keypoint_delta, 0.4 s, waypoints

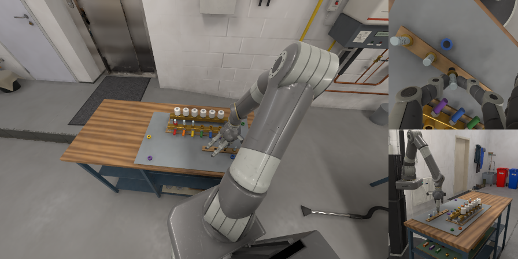R 198 778 515, -6 100 -3, -87 -7 -48, 8, tips 0 -18 176, 30 120 161, 0 14 177, -30 120 161. Base. Head -22 51. Camera 861, 0 77 63, 100 0 0

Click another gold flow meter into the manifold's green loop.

R500490500493500496507501504t500526488i500489508m500464478r500487509 B500500500
